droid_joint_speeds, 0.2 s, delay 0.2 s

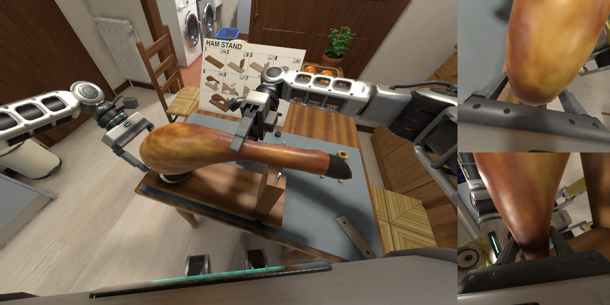R joints 74 35 -85 90 151 -92 1, 308 -45 1003, -82 51 -26, 16 -23 -96, 60. L joints 70 53 -82 86 123 -82 96, 409 186 888, -36 -59 -72, -91 39 13, 97. Torso joints 402. Base. Head -5 53. Camera 116 -5 1266, 60 -5 -80, -9 -100 0

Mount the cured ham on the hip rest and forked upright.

[-0.25, 0.01, 0.13, -0.04, -0.18, -0.02, -0.17, 0.55, 0.01, -0.03, -0.06, 0.02, -0.16, 0.06, 0.07, 0.21, 0.002, 0.000, 0.000, 0.00, 0.00, 0.00]
